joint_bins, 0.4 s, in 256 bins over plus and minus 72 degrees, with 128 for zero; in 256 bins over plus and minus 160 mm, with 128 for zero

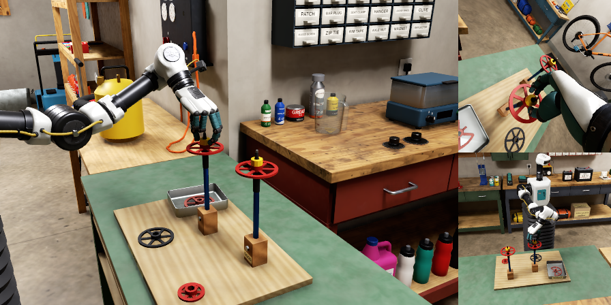R joints 70 -9 47 -42 -104 68, 656 -241 301, 0 0 -100, 28 -96 0, 31, tips 9 23 124, 26 68 125, 8 71 125, -9 42 57, -22 41 52. Torso joints 332. Base. Camera 129 -1136 650, 52 78 -35, 83 -56 -1

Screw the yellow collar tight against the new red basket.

136 128 128 129 123 120 255 130 108 128 127 146 128 127 147 128 128 128 132 128 128 130 128 128 128 128
